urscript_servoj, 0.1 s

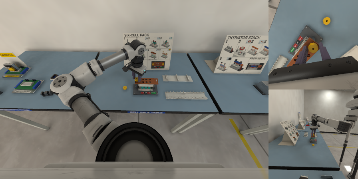R joints -54 90 82 113 87 97 160, 693 -17 936, 0 -1 -100, 63 77 -1, 37. Torso joints 625. Base. Head 0 53. Camera 244 0 1408, 60 0 -80, 0 -100 0
servoj([-0.9467, 1.5668, 1.4251, 1.9722, 1.5140, 1.6991, 2.7992])
rq_move(170)
set_torso([0.625])
set_base([0.000, 0.000, 0.0000])
set_head([0.0003, 0.9263])

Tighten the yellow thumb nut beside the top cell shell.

servoj([-0.9478, 1.5699, 1.4274, 1.9746, 1.5147, 1.6949, 2.4230])
set_head([0.0005, 0.9241])
